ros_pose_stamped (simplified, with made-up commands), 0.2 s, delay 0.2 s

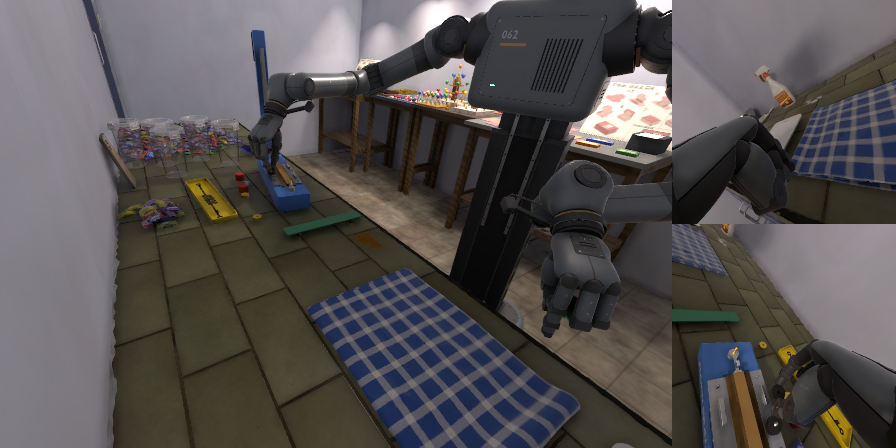R 554 -480 98, 0 0 -100, 96 27 0, 7, tips 16 29 123, 25 61 124, 6 45 64, -14 43 56. L 599 253 72, 30 15 -94, -85 -40 -34, 0, tips 24 -44 81, 24 -47 124, 6 -44 75, -13 -41 67. Base. Camera 1031 229 395, -64 -59 -50, -69 72 4
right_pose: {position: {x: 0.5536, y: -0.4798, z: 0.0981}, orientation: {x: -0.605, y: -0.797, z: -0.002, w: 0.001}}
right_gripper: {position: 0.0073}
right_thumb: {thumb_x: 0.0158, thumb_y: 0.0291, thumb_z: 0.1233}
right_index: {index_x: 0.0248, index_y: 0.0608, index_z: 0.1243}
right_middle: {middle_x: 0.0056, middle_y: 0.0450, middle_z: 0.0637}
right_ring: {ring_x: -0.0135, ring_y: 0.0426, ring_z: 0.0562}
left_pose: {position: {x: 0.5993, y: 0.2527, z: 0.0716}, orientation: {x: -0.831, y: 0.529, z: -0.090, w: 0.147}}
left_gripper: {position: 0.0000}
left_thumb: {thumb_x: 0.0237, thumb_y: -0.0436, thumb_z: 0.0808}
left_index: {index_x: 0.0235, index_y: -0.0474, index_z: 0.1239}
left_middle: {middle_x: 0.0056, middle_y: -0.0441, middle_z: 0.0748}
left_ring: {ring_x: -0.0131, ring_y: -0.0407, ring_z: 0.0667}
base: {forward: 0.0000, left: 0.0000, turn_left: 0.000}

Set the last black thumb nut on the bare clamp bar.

right_pose: {position: {x: 0.4850, y: -0.4851, z: 0.1078}, orientation: {x: -0.604, y: -0.797, z: 0.002, w: 0.009}}
right_gripper: {position: 0.0000}
right_thumb: {thumb_x: 0.0186, thumb_y: 0.0412, thumb_z: 0.1202}
right_index: {index_x: 0.0239, index_y: 0.0507, index_z: 0.1208}
right_middle: {middle_x: 0.0056, middle_y: 0.0450, middle_z: 0.0636}
right_ring: {ring_x: -0.0134, ring_y: 0.0426, ring_z: 0.0561}
left_pose: {position: {x: 0.5994, y: 0.2529, z: 0.0715}, orientation: {x: -0.831, y: 0.529, z: -0.090, w: 0.148}}
left_thumb: {thumb_x: 0.0237, thumb_y: -0.0440, thumb_z: 0.0809}
left_index: {index_x: 0.0233, index_y: -0.0468, index_z: 0.1239}
left_middle: {middle_x: 0.0056, middle_y: -0.0439, middle_z: 0.0754}
left_ring: {ring_x: -0.0135, ring_y: -0.0407, ring_z: 0.0666}
